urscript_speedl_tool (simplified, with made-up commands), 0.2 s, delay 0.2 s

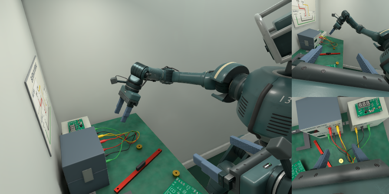R -118 387 633, -43 88 -22, -46 0 89, 70. L 164 287 305, -45 21 87, 88 -3 47, 110. Base. Camera 586, -1 43 90, 100 2 0

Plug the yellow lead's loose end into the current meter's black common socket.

halt
